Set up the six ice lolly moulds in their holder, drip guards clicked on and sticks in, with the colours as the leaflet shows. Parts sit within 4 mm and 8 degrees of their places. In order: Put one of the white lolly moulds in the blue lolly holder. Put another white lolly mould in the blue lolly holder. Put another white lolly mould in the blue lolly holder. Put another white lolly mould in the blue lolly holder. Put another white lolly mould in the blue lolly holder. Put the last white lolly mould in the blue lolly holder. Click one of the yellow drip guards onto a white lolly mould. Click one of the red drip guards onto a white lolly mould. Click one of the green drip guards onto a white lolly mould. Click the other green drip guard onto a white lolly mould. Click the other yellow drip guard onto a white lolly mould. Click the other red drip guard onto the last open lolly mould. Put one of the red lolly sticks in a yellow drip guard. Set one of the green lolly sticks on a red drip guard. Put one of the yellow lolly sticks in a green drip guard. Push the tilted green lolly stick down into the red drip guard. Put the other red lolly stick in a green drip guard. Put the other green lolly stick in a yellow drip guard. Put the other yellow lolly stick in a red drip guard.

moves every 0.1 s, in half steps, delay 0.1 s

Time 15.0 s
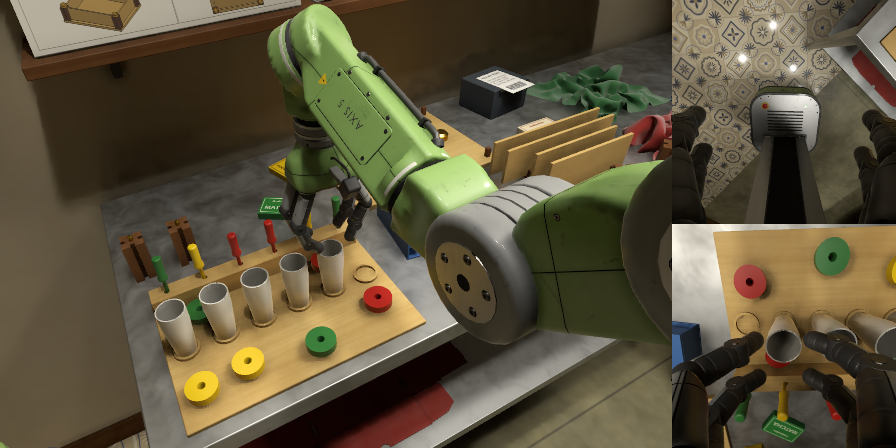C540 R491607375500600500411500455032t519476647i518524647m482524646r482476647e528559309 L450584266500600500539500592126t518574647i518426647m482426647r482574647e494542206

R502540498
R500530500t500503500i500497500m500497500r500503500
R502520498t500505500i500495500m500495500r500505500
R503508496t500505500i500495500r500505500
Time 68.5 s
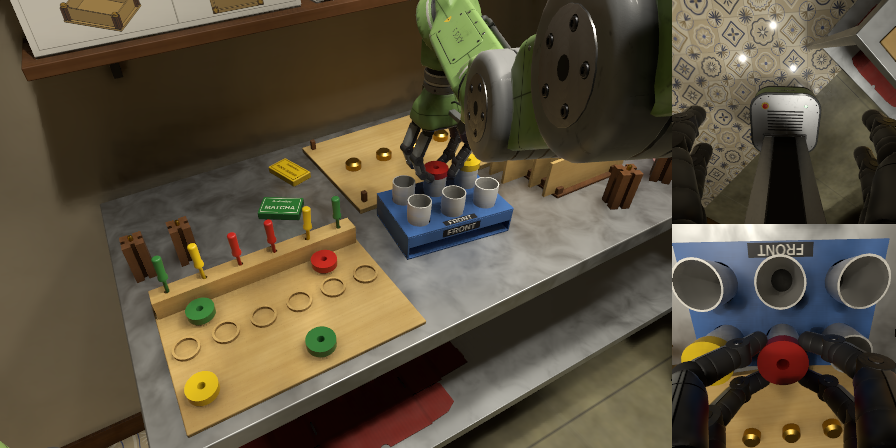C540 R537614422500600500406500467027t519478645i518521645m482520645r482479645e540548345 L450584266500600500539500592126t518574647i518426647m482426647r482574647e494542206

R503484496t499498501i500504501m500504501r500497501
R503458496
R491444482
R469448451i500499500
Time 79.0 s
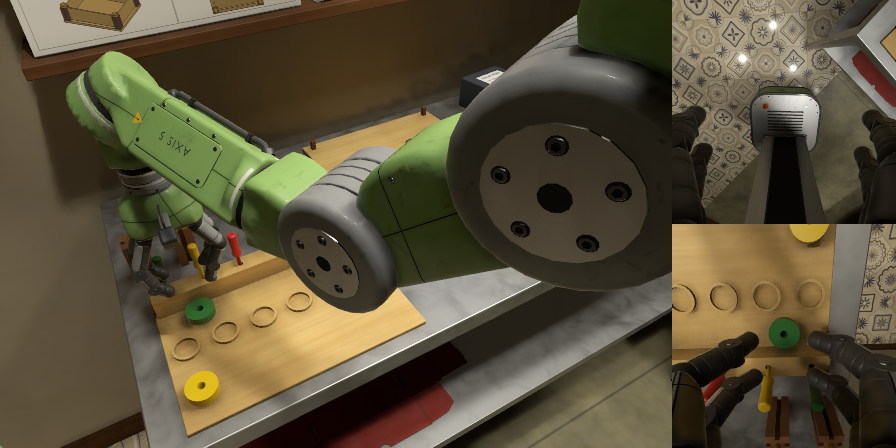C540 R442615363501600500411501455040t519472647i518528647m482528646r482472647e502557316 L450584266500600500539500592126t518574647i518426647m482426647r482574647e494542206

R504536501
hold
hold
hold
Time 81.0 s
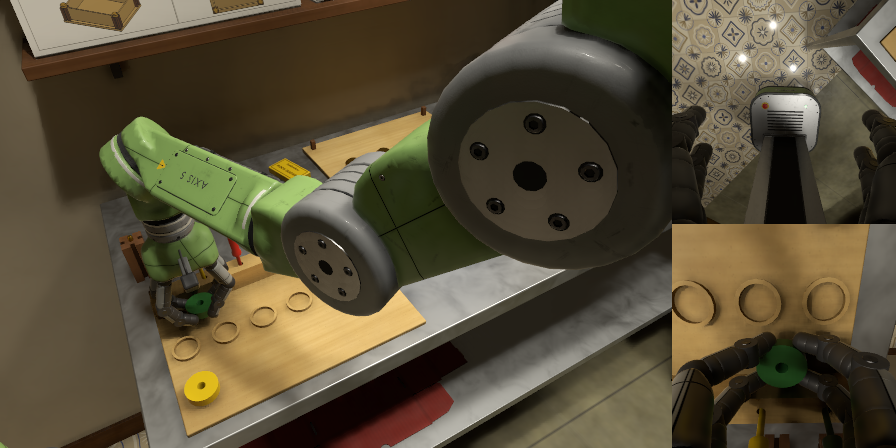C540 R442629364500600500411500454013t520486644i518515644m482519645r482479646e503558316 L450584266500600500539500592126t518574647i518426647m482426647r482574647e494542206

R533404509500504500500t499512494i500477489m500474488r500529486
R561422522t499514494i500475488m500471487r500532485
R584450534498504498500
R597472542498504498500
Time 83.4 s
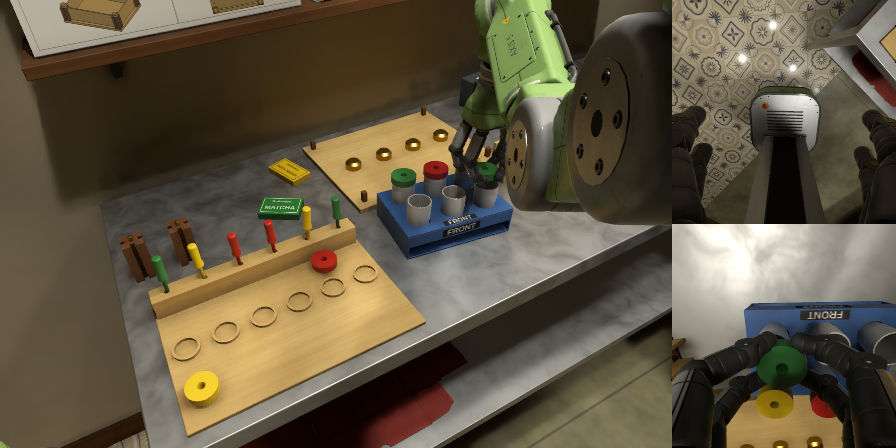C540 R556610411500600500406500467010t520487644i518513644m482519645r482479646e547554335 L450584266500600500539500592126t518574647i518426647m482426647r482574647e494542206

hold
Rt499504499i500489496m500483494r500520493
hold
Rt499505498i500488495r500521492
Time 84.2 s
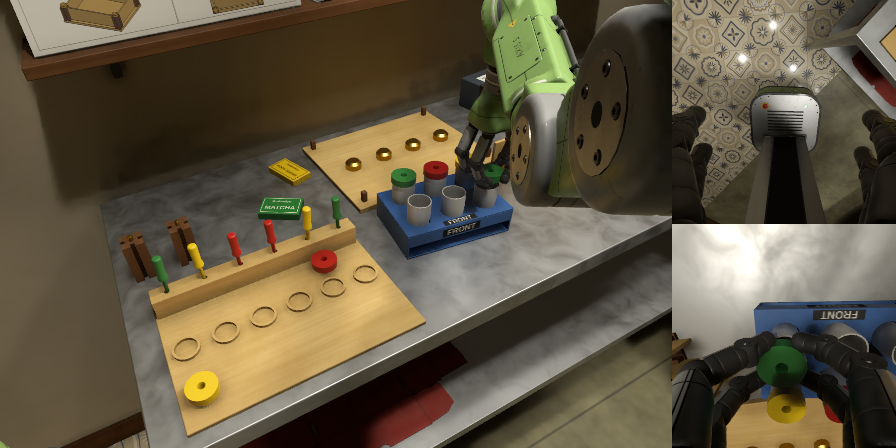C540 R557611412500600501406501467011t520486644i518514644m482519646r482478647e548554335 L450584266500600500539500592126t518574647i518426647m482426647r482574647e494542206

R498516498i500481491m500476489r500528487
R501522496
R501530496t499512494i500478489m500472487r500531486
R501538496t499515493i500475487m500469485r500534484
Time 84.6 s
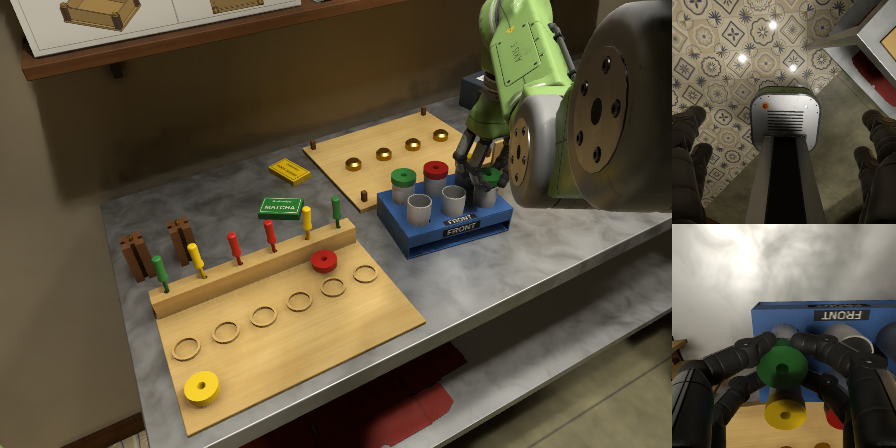C540 R557614412501600502406501467010t520487643i518513644m482519645r482479646e548555335 L450584266500600500539500592126t518574647i518426647m482426647r482574647e494542206

R501544496t499517492i500472485m500466482r500537481
R501544496
R503542496494500501500t499515492i500473487m500467483r500537482
R503528496t499508496i500482493m500476490r500528489
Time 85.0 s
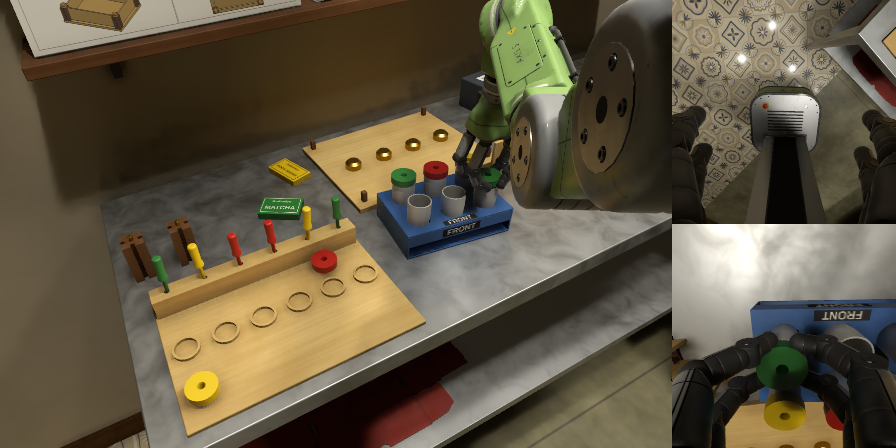C540 R557614412501600503406502467008t520488643i518512642m482518645r482479645e548555336 L450584265500600500539500592126t518574647i518426647m482426647r482574647e494542206

R501514496t499494501i500501501m500495498r500509498
R501510496t499485504i500514504m500508502r500494501
R501506496t499484504i500517504m500511502r500492501
Rt499485503i500517503m500511502r500492501
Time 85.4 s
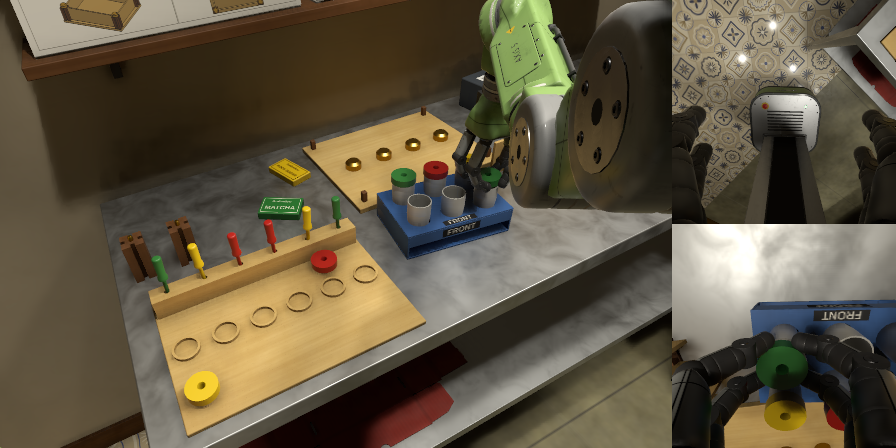C540 R557614412500600501406501467017t520483644i518516644m482521645r482478645e548555335 L450584266500600500539500592126t518574647i518426647m482426647r482574647e494542207

Rt499495501i500508501m500505501r500495501
Rt499500500i500501500m500501500r500499501
hold
Rt500503500i500497500m500497500r500503500
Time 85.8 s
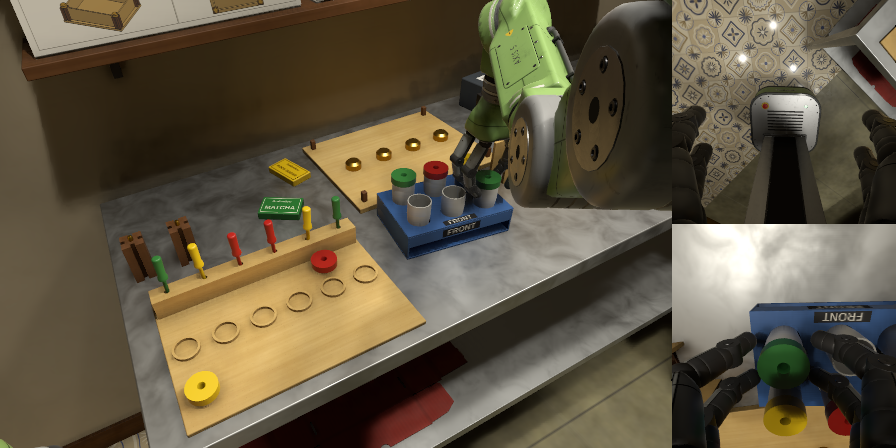C540 R557615412500600500406500467044t518470647i518531647m482530647r482470647e548555335 L450584266500600500539500592126t518574647i518426647m482426647r482574647e494542206

R502496498t500508500i500492500m500491500r500508500
Rt500512500i500488500m500488500r500513500
R500496498t500511500i500488500m500488500r500512500
R501496496t500506498i500490497m500490497r500510497
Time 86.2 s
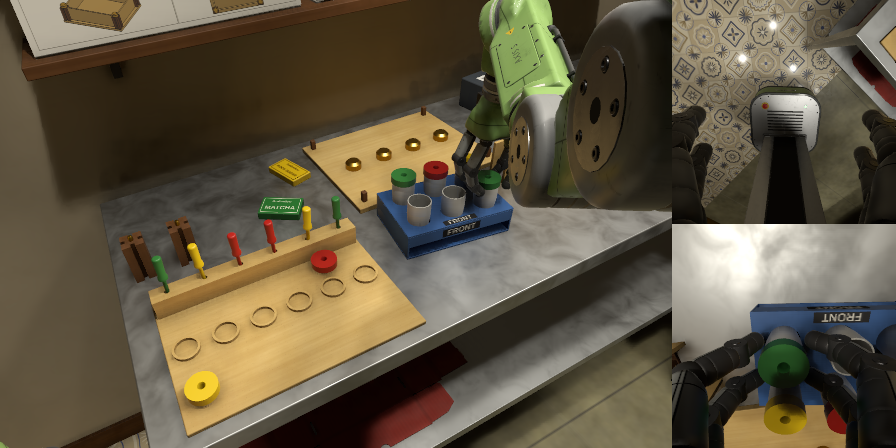C540 R557614412500600500406500467029t518478647i518523647m482523647r482477647e548555335 L450584266500600500539500592126t518574647i518426647m482426647r482574647e494542206

R501496496t500512494i500480491m500479490r500521490
Rt500519490i500471485m500469484r500531484
Rt500520491m500469484r500532484
R500500498t499520491i500473487m500470485r500530485
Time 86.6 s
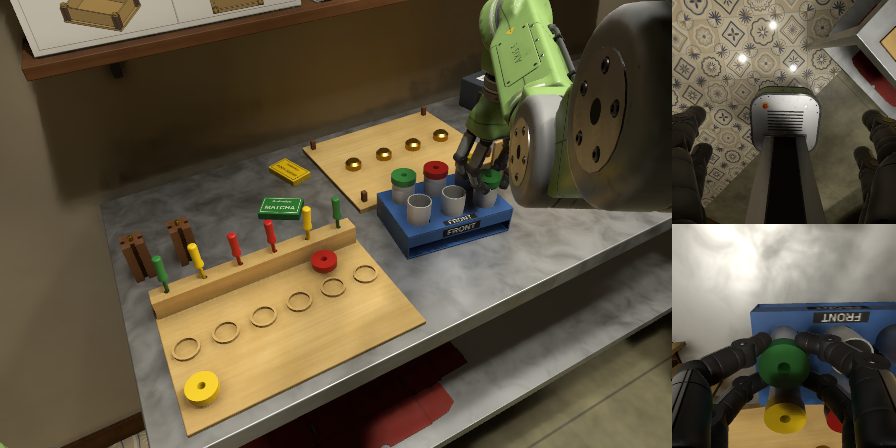C540 R557614412500600500406500467017t519483645i518516645m482518645r482482645e548555335 L450584266500600500539500592126t518574647i518426647m482426647r482574647e494542206

R500512498t499520490i500472486m500469484r500531484
R500522498t499521490m500468484
R501526496i500471485m500468483r500532483
R501534494t498521489i500470484m500467482
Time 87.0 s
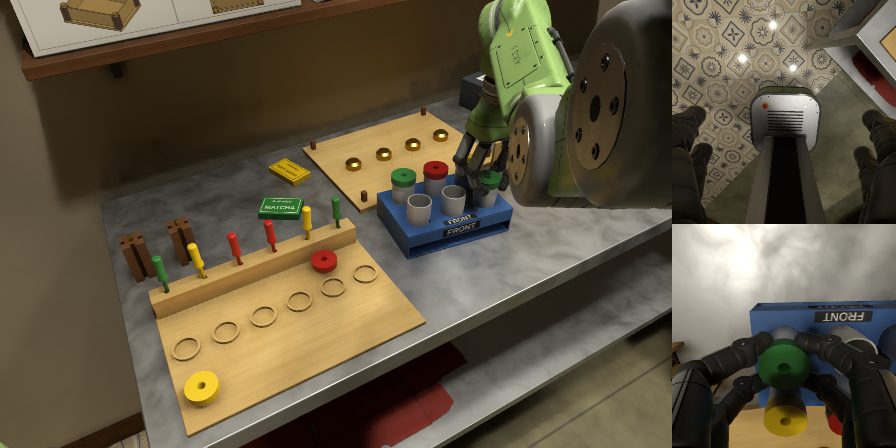C540 R557615413500600501406500467016t520484645i518517645m482517645r482483645e548555336 L450584266500600500539500592126t518574647i518426647m482426647r482574647e494542206

R501536494t499521489i500469483r500532482
R501536494
hold
R501524494t499515494i500477490m500476489r500524489
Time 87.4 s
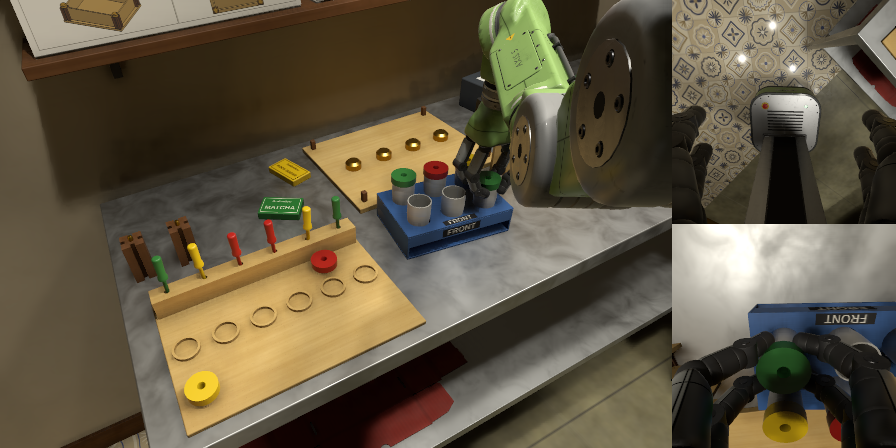C540 R557617413500600501406501467013t520486643i518515643m482515644r482484644e548555336 L450584265500600500539500592126t518574647i518426647m482426647r482574647e494542206

R501508494t499504498i500492497m500491497r500509497
R501492494t500499500i500500501m500501500r500500501
R501486496t500498500i500501500m500501500r500499500
R501484496t500498500i500502500m500501500r500498500
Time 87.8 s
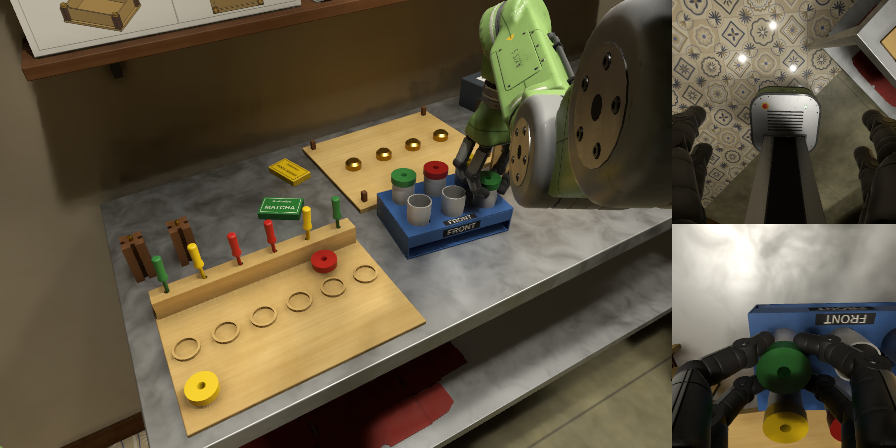C540 R557617412500600500406500467015t520485644i518516644m482516645r482484644e548555336 L450584266500600500539500592126t518574647i518426647m482426647r482574647e494542206

R501486494t500498500i500502500m500501500r500498500
Rt499494500i500506500m500507500r500494500
Rt499488502i500512502m500513501r500488501
Rt499488502i500512502m500513501r500488501
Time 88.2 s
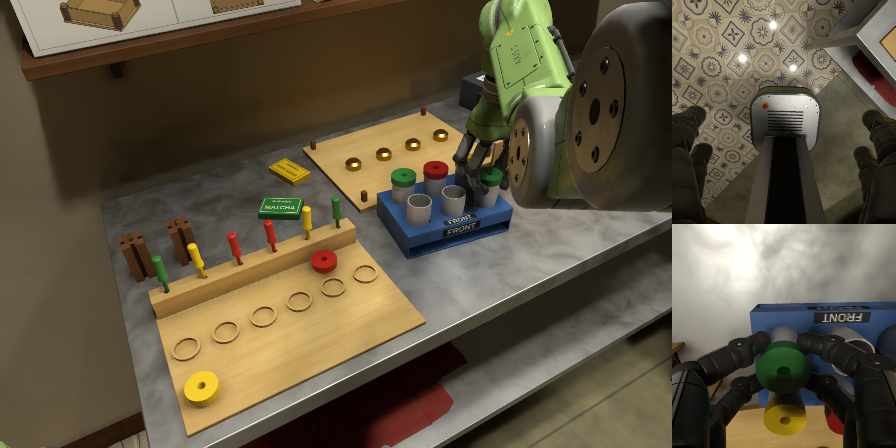C540 R557614412500600500406500467022t520481644i518519644m482519645r482480645e548555335 L450584266500600500539500592126t518574647i518426647m482426647r482574647e494542206

Rt499493502i500508502m500507502r500493502
Ri500503501
R500494498
R501472496
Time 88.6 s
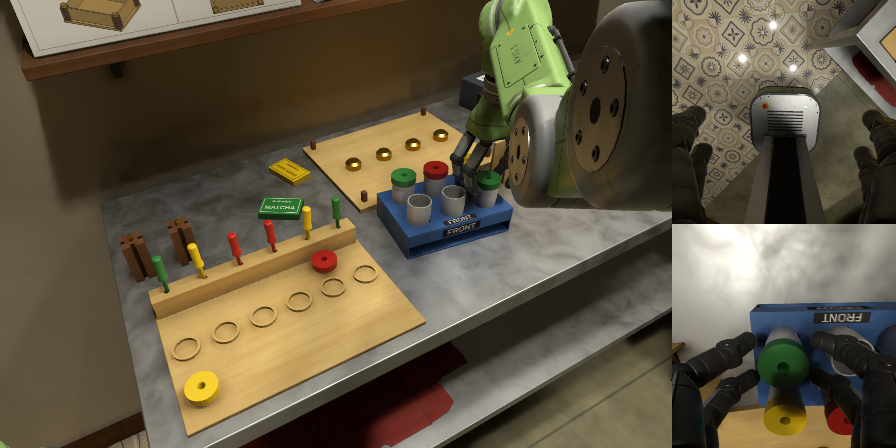C540 R557615412500600500406500467044t519470646i518530646m482531647r482469646e548555335 L450584266500600500539500592126t518574647i518426647m482426647r482574647e494542206

R495450493t500499500
R472446475
R445458455t500503500i500498500m500497500r500503500
R425474439i500496500m500495499r500505499
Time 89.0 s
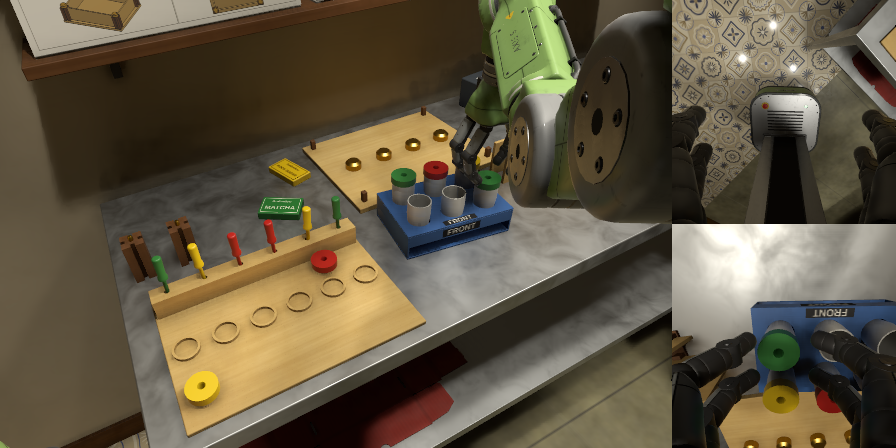C540 R554606410500600501406500467045t519469646i518531646m482530647r482470647e547555334 L450584266500600500539500592126t518574647i518426647m482426647r482574647e494542206

R415486434t500511497i500484496m500483495r500517495
R414492431t500501500i500499500m500498500r500501500
R416494432t500508499i500490498m500490498r500510498
R416498432t500496501i500505502m500507502r500493502
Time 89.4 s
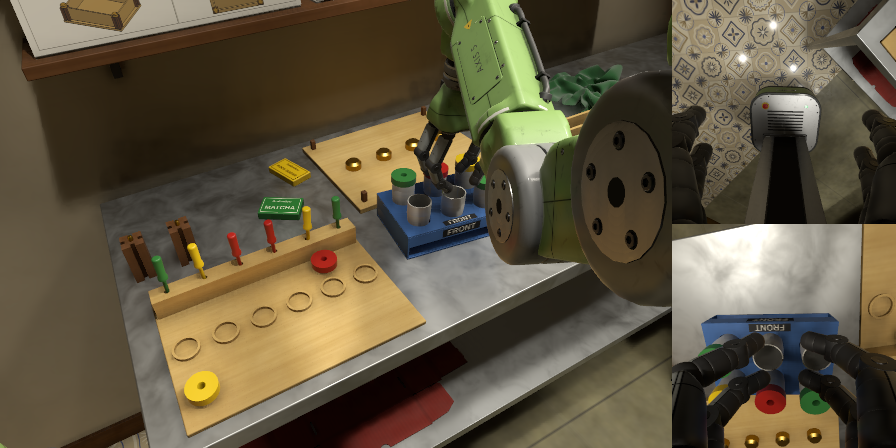C540 R537602397501600501406501467028t519477645i518521645m482520644r482480644e540559322 L450584266500600500539500592126t518574647i518426647m482426647r482574647e494542206

R414498431t500497501
R414498431r500493502
R414498433
R414500431
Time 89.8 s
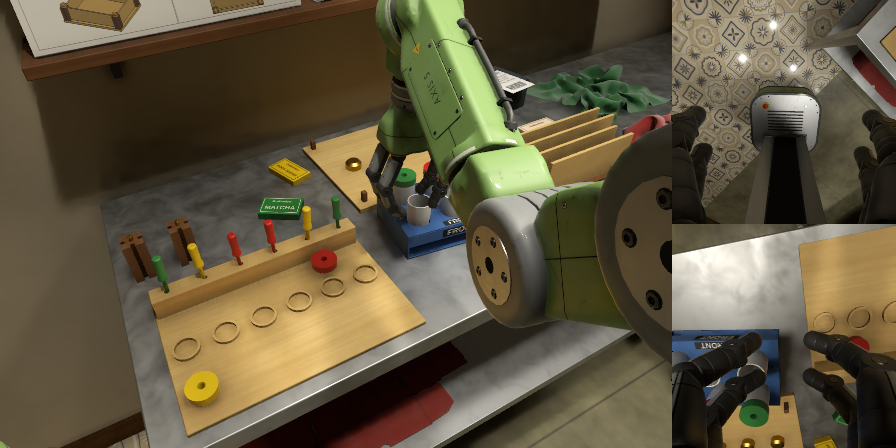C540 R519602384501600501406501467035t519474646i518525646m482525646r482474646e535562311 L450584266500600500539500592126t518574647i518426647m482426647r482574647e494542206

R414500431i500501500
R416500432
R416502432
R416504432
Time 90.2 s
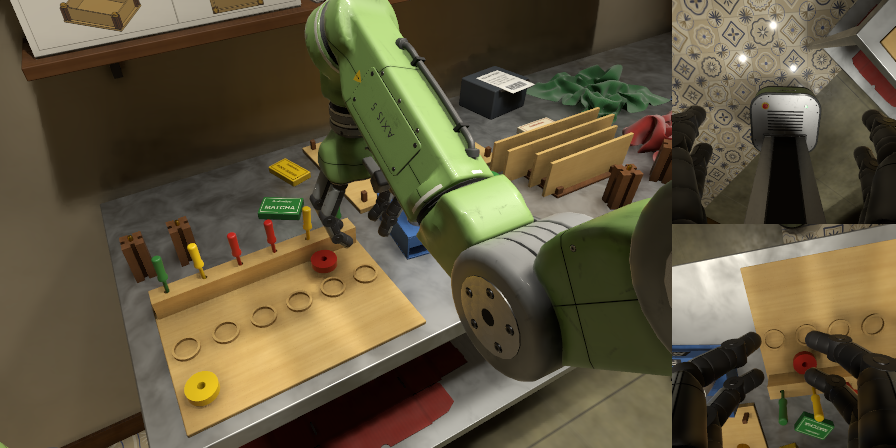C540 R500602370501600501406501467036t519474647i518526647m482526646r482473647e532564304 L450584266500600500539500592126t518574647i518426647m482426647r482574647e494542206

R416504432
R415508434
R415510434
R415514434
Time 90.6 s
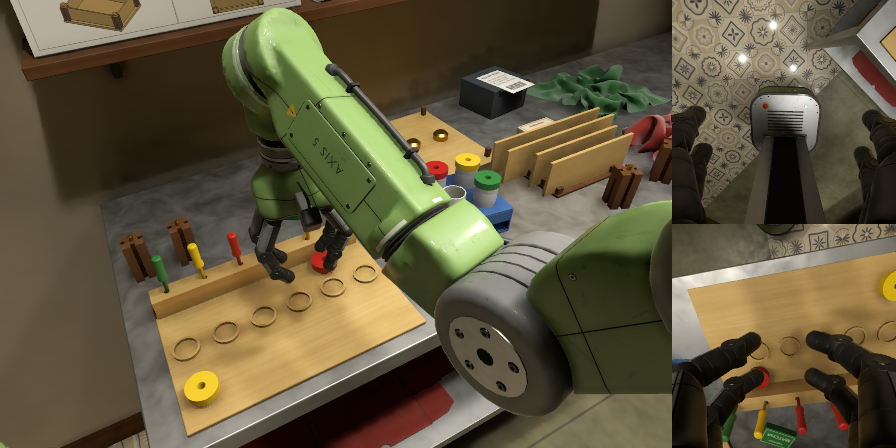C540 R482603356501600501406501467036t519474647i518526647m482526646r482473647e529566300 L450584266500600500539500592126t518574647i518426647m482426647r482574647e494542206

R417520434
R419526434
R421534437
R428550444
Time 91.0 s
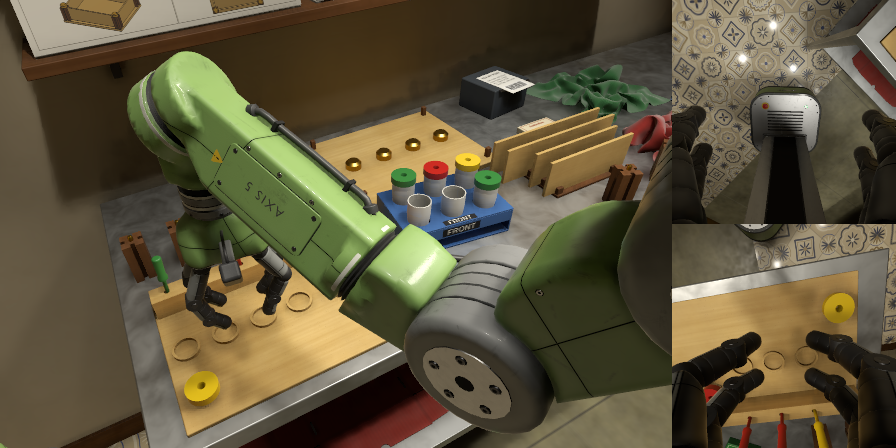C540 R464608342501600501406502467036t519474647i518526647m482526646r482473647e523568299 L450584266500600500539500592126t518574647i518426647m482426647r482574647e494542206

R439562452
R461564467
R481554483499500504500
R495532493
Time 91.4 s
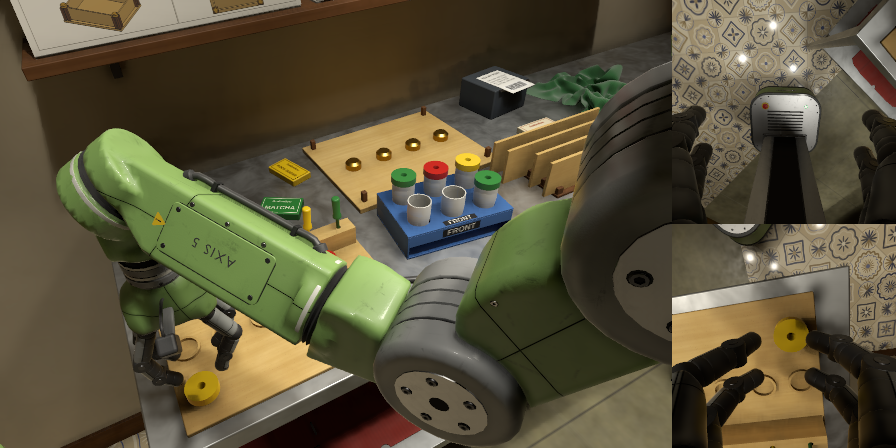C540 R451620332502600500406502467036t519474647i518526647m482526646r482473647e518569297 L450584266500600500539500592126t518574647i518426647m482426647r482574647e494542206

hold
R502500500
hold
R500502498
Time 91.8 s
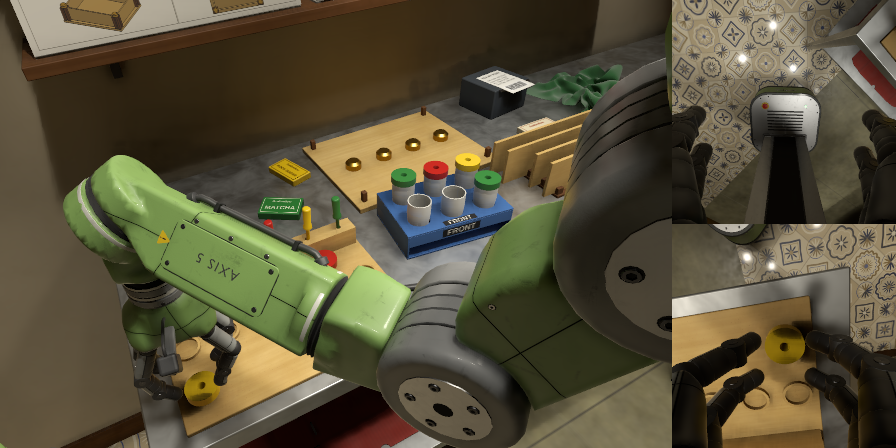C540 R450624332500600500406500467036t519474647i518526647m482526646r482473647e518569297 L450584266500600500539500592126t518574647i518426647m482426647r482574647e494542206

R500518500
R500534500
R502536500
R502528500t500503500i500497500m500498500r500503500
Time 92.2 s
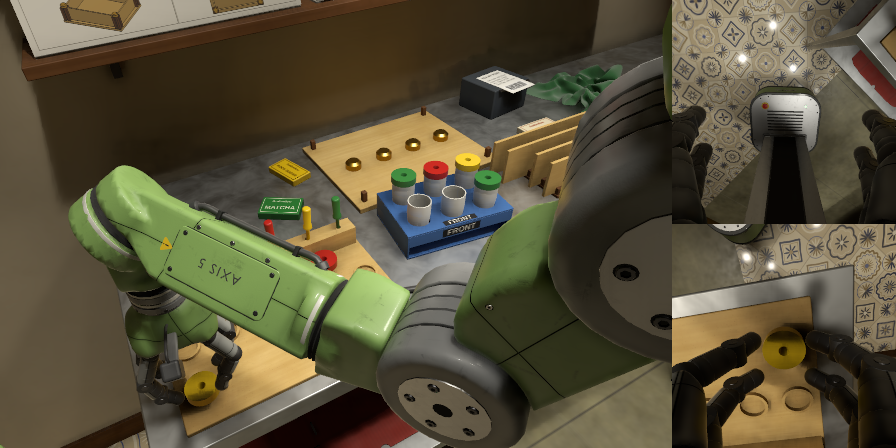C540 R450628332500600500406500467036t519474647i518526647m482526646r482473647e518570297 L450584266500600500539500592126t518574647i518426647m482426647r482574647e494542206

R502518500t500505500i500495500m500496500r500505500
R500508498t500505500m500496500r500505500
R500502498t500505500i500495500m500496500r500505500
Rt500505500i500495500m500496500r500505500
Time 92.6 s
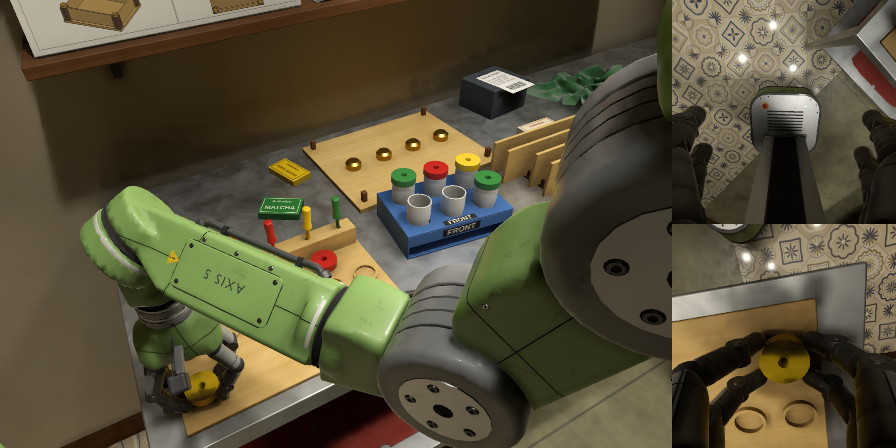C540 R450633332500600500406500467028t519478647i518523647m482523646r482477647e518570297 L450584266500600500539500592126t518574647i518426647m482426647r482574647e494542206

Ri500495500m500496500r500504500
R502496498t499500500m500496500
R504472501t500508497i500488495m500488496r500513495
R509444506t500517493i500477490m500478491r500523490
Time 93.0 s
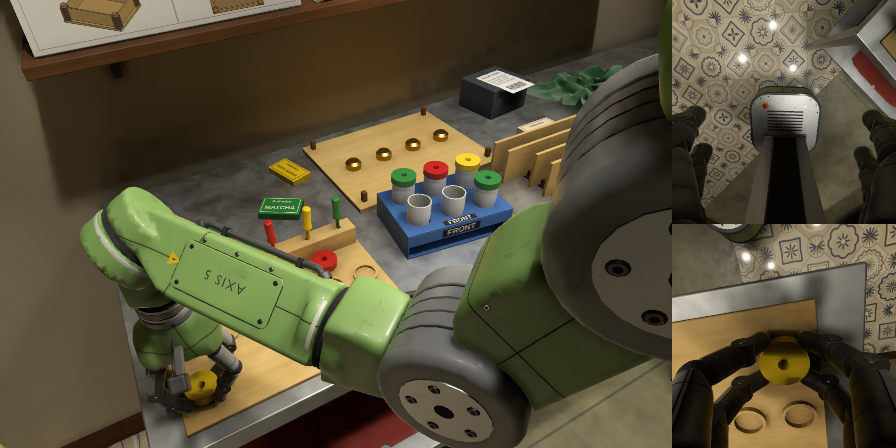C540 R450633332500600500406500467022t518481647i518519647m482521647r482480647e518570297 L450584266500600500539500592126t518574647i518426647m482426647r482574647e494542206

R525426520t500518492i500477489m500478490r500524489
R547420536t500514494i500481492m500482492r500520491
R563430549t499509496i500483493m500486495r500518493
R576446559t499504498i500485494m500492497r500516494
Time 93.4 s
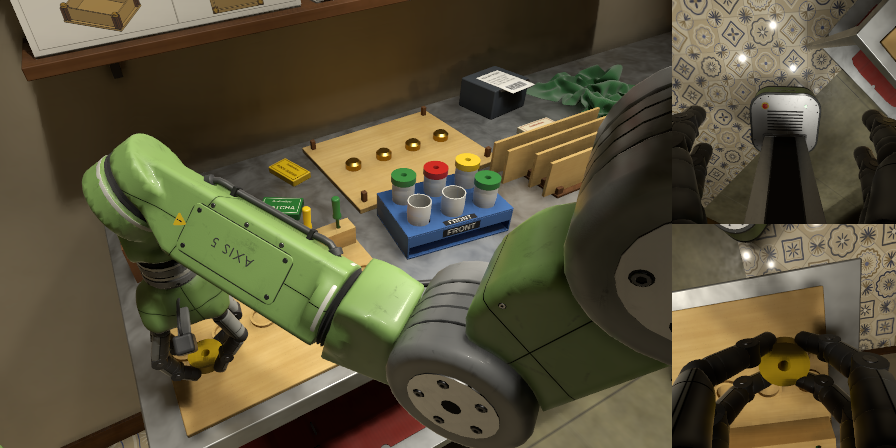C540 R455619336499600500406499467012t519488644i518517645m482513644r482483646e521570297 L450584266500600500539500592126t518574647i518426647m482426647r482574647e494542206

R583462566t499503499i500486495m500494498r500514495
R584472568t500503499i500488495m500494498r500513495
R586480571i500488496m500494498
R588484571m500494498r500512496
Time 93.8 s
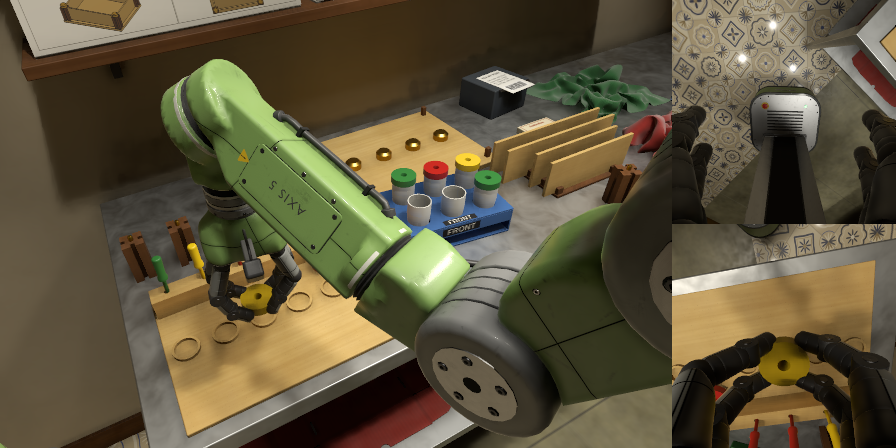C540 R471610350499600500406499467014t519486645i518517646m482515645r482483646e526569299 L450584266500600500539500592126t518574647i518426647m482426647r482574647e494542206

R588490569t499504499i500489496
R588492569
R590496571
R590498571m500493498
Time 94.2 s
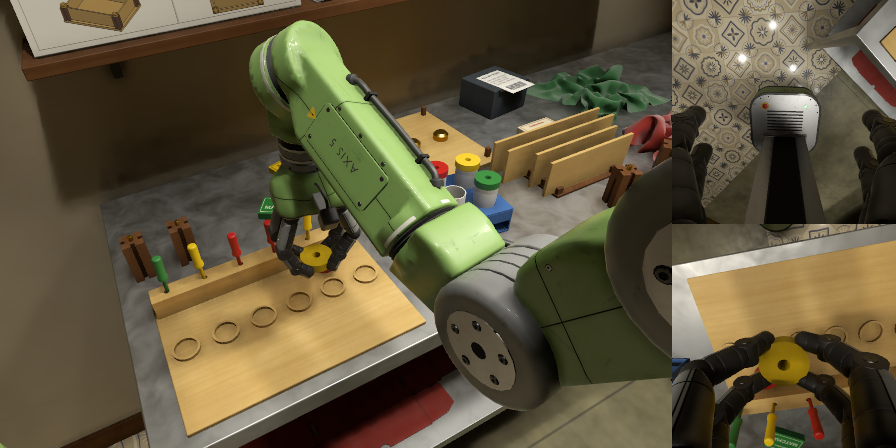C540 R490607365499600500406499467016t519485646i518517646m482516645r482483646e530568303 L450584266500600500539500592126t518574647i518426647m482426647r482574647e494542206

R588498571t499505498r500511496
R588498569i500490496
R588500569t499505498m500493498r500510496
R588500569m500492498
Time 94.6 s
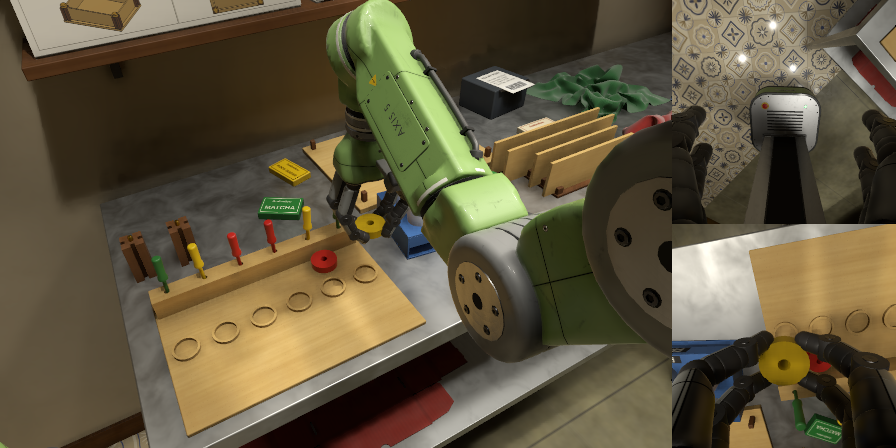C540 R509607380499600499406499467016t520484646i518517646m482517645r482483646e533566310 L450584266500600500539500592126t518574647i518426647m482426647r482574647e494542206

R588500569i500489496r500511496
R588502569t499506498r501512496
R588502569m501491497
R585504564m501491497
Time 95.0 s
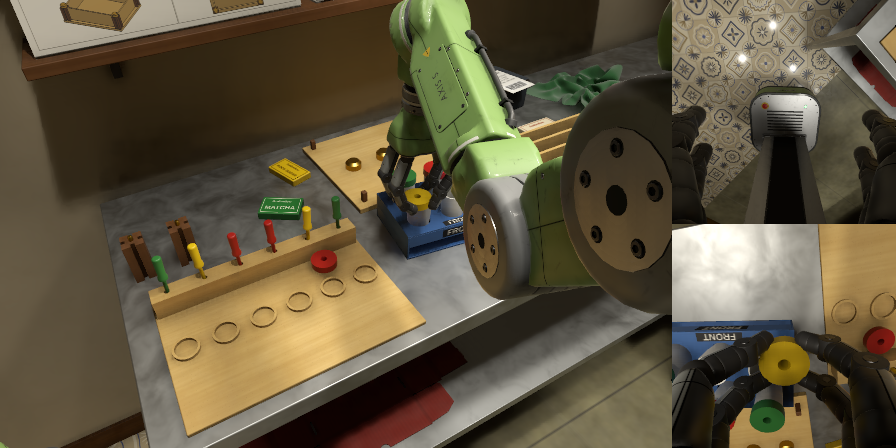C540 R527608395499600499406499467016t520484646i518517646m482518645r482483646e537562321 L450584266500600500539500592126t518574647i518426647m482426647r482574647e494542206

R567512551i501489496m501491497r501512495
R547516536
R524510516
Ri501489496m501492498r501511496
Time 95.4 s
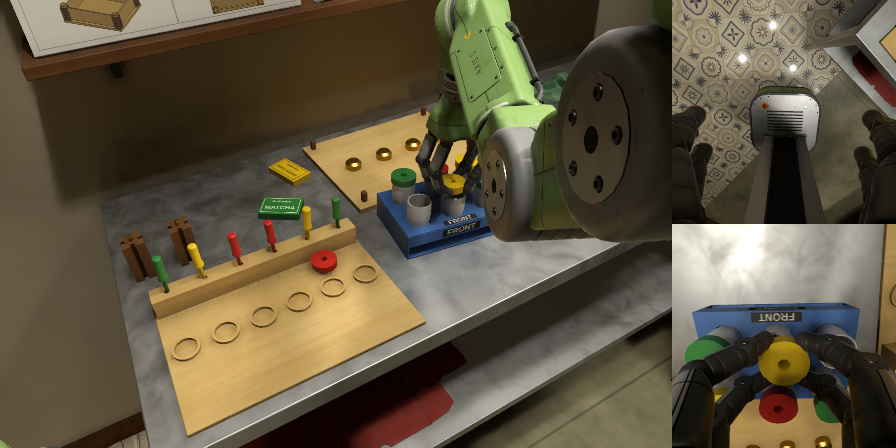C540 R542611407499600499406499467016t520485646i518517646m482517645r482483646e542558331 L450584266500600500539500592126t518574647i518426647m482426647r482574647e494542206

hold
hold
R500502498
R502508498t498507497i501486494m501489496r501514494
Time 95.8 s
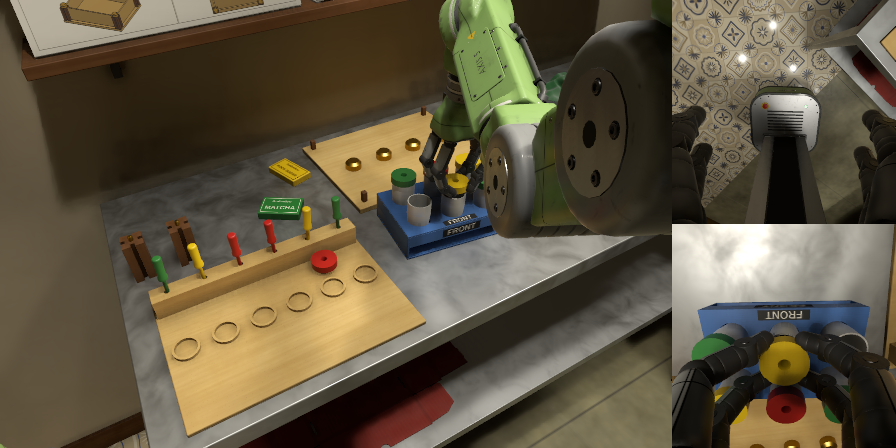C540 R542611407500600500406500467016t520485646i518517646m482518645r482483646e542558331 L450584266500600500539500592126t518574647i518426647m482426647r482574647e494542206

R502512498t498513494i501478490m501480492r501522490
R500514498t498515493i501475488m501478490r501524488
R500518498i501475488m501477490r501525488
R501524496t498515493i501475488m501477490r501525488
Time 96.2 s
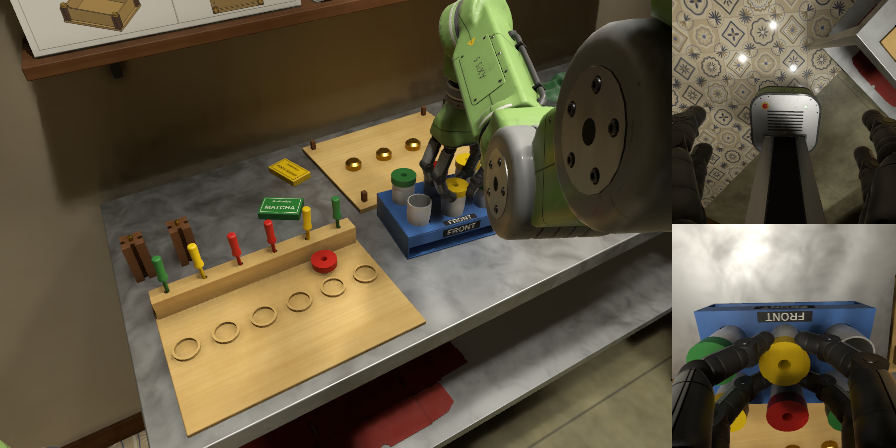C540 R542614408500600500406500467015t519485645i518517645m482517645r482484646e542559331 L450584266500600500539500592126t518574647i518426647m482426647r482574647e494542206

R501532496t498516493i501473487m501476489r501526487
R501536496t499518492i500472487m500474488r500527487
R501536496t499519491i500471485m500472486r500529485
R501534496t499515494i500477490m500478491r500523490
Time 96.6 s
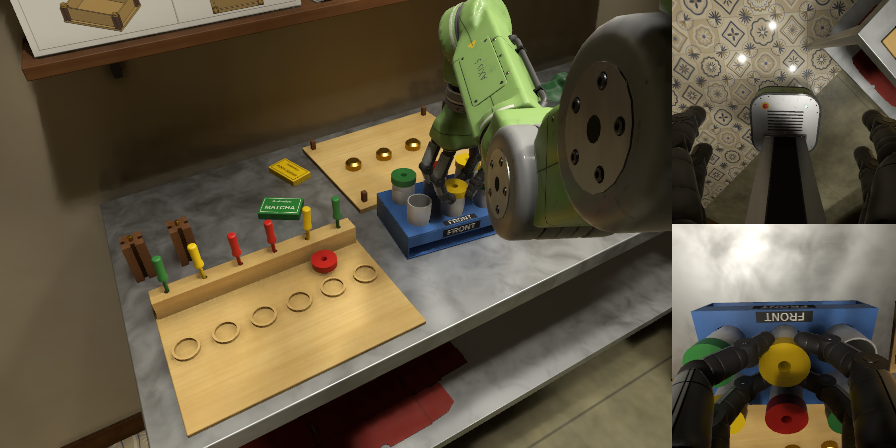C540 R542615408500600501406500467014t520486645i518516645m482517644r482484645e542559331 L450584265500600500539500592126t518574647i518426647m482426647r482574647e494542206

R501520496t499505499i500492498m500492498r500508498
R501506496t499499500i500500501m500501500r500499500
R501502496t499498500i500501500m500501500r500499500
R501498496t499498500i500501500m500501500r500499500
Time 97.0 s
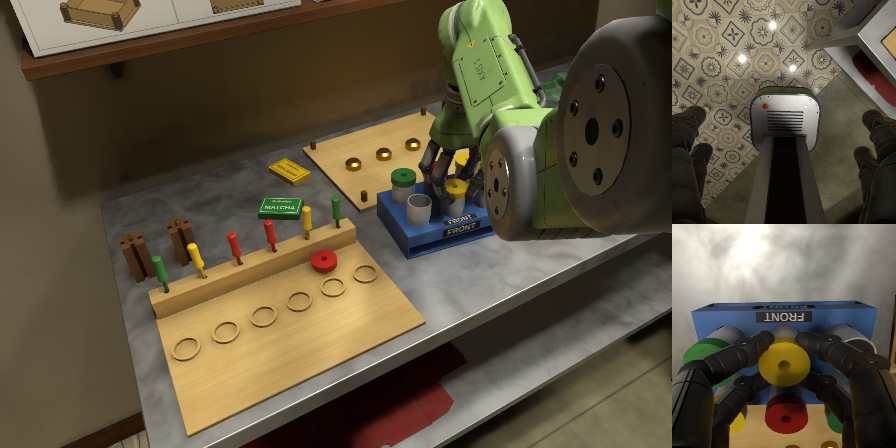C540 R542614408500600501406500467016t520485645i518518645m482518645r482483646e542559331 L450584266500600500539500592126t518574647i518426647m482426647r482574647e494542206

Rt499498500i500502500m500502500r500498500
Rt499493500i500506500m500506500r500494500
Rt499490501i500509500m500510501r500490500
Rt499489502i500509501m500511502r500490501
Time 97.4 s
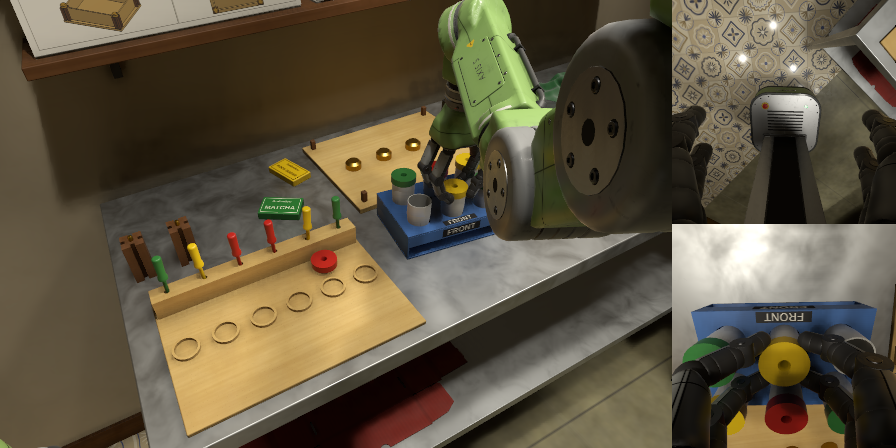C540 R542614408500600500406500467023t519481645i518520646m482521645r482480646e542559331 L450584266500600500539500592126t518574647i518426647m482426647r482574647e494542206

R502498498t500495501i500505501m500504502r500495501
R500486498m500501501
R495464495
R474454488500498500500
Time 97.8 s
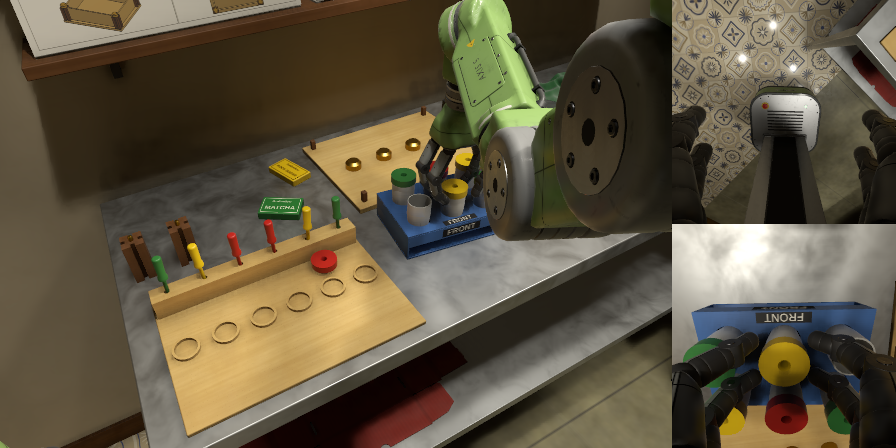C540 R542614408500600500406500467040t519472646i518528646m482529647r482471646e542559331 L450584266500600500539500592126t518574647i518426647m482426647r482574647e494542206

R443458475500496500500
R418472467500494500500
R407484463500494500500
R407492463498494500500
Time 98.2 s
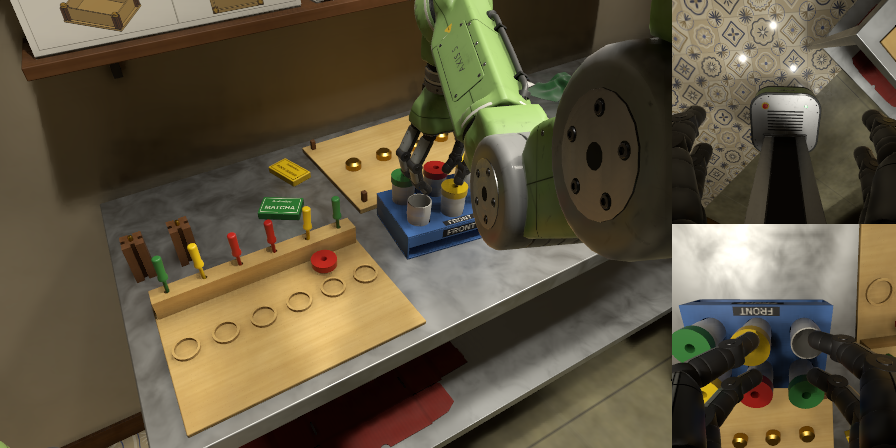C540 R531606403500600501406500465040t519472646i518528646m482529647r482472647e538559328 L450584266500600500539500592126t518574647i518426647m482426647r482574647e494542206

R407498463498494502500
R407500463500494502500
R409502461500494502500
R409510461500494502500
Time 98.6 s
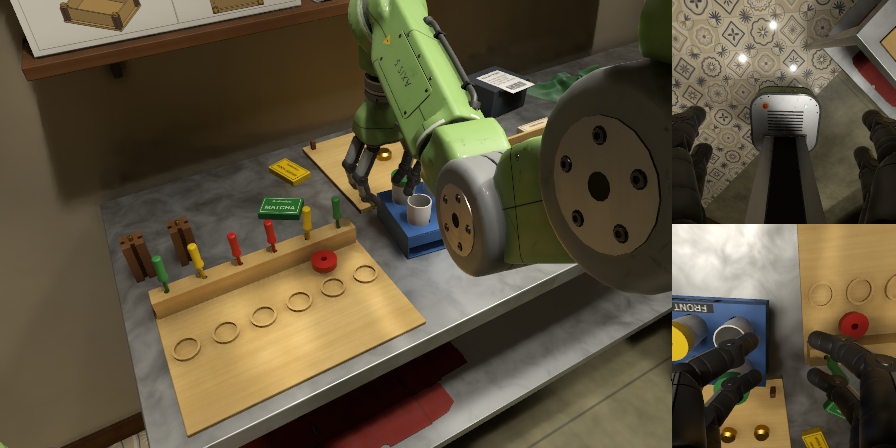C540 R511605396500600500408500461040t519472646i518528646m482529647r482472647e531560324 L450584266500600500539500592126t518574647i518426647m482426647r482574647e494542206

R413524464500494500500
R424544469500494500500
R445566477500494502500
R468572485
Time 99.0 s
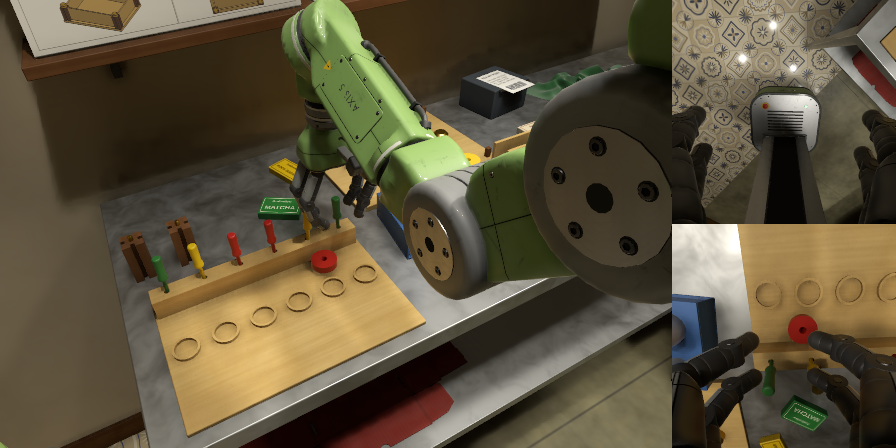C540 R492611389501600500410501457040t519472646i518528646m482529647r482472647e525562321 L450584266500600500539500592126t518574647i518426647m482426647r482574647e494542206

R489564492500498502500
R500542498502498502500
hold
R502500498
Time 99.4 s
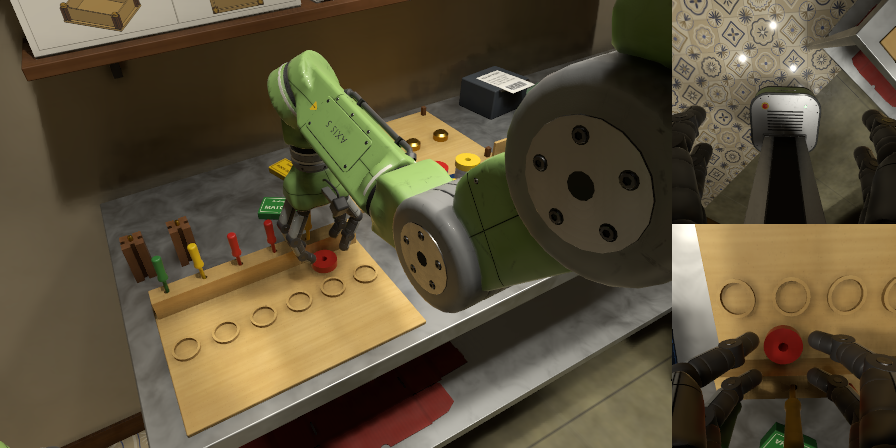C540 R488624387501600499411500454040t519472646i518528646m482529647r482472647e524564319 L450584266500600500539500592126t518574647i518426647m482426647r482574647e494542206

hold
hold
R501516496
R503534496
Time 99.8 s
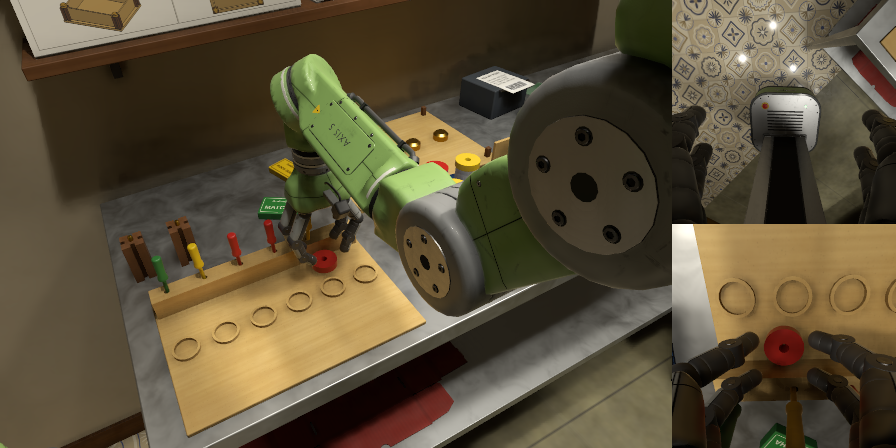C540 R488624387500600500411500454040t519472646i518528646m482529647r482472647e524564319 L450584266500600500539500592126t518574647i518426647m482426647r482574647e494542206

R503538496
R502528498t500502500i500498500m500497500r500503500
R501516496t500507500i500492500m500492500r500508500
R500508498t500506500i500495500m500495500r500505500
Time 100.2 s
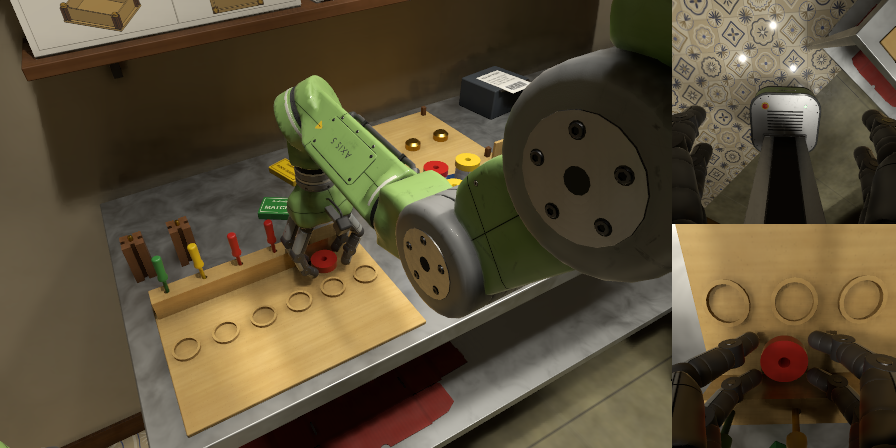C540 R488632387500600500411500454039t519472646i518528646m482528647r482472647e524565319 L450584266500600500539500592126t518574647i518426647m482426647r482574647e494542206

R500502498t500507498i500489497m500489497r500511497
Rt500515495i500477491m500476491r500523491
Rt500523490i500467484m500465483r500535483
R502494498t500518492i500473487m500468485r500533484
